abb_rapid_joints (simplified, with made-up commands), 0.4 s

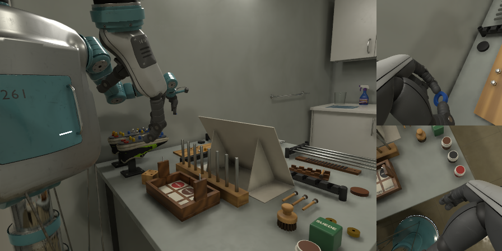R joints 84 18 -69 84 -84 95 -114, 412 -5 379, -72 23 -66, 69 19 -70, 96, tips 15 -12 123, 21 106 124, 4 106 125. L joints -49 43 73 93 26 -92 74, 26 773 251, -1 2 -100, 52 -85 -2, 8, tips 18 -30 107, 18 -62 108, 7 -45 63. Torso joints 432. Base. Camera 679 -281 416, -47 87 -18, 88 47 -4
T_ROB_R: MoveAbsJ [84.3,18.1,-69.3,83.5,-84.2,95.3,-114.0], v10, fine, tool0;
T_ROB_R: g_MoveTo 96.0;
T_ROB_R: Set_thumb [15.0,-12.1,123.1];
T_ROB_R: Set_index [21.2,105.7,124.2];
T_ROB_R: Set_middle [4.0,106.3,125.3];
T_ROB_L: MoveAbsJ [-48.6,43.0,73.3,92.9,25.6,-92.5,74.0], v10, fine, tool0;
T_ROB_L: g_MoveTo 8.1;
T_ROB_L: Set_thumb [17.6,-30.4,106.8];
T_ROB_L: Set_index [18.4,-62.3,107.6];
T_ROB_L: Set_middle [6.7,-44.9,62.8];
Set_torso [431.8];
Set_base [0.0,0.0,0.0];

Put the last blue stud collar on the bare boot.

T_ROB_R: MoveAbsJ [84.4,17.8,-69.3,83.2,-84.3,95.2,-113.9], v300, fine, tool0;
T_ROB_R: Set_thumb [15.0,-12.0,123.1];
T_ROB_R: Set_index [21.2,105.6,124.3];
T_ROB_L: MoveAbsJ [-48.5,43.2,73.0,92.3,25.6,-92.1,73.9], v300, fine, tool0;
T_ROB_L: g_MoveTo 0.0;
T_ROB_L: Set_thumb [18.5,-40.9,101.7];
T_ROB_L: Set_index [20.0,-52.6,102.5];
Set_base [4.6,-104.5,3.7];
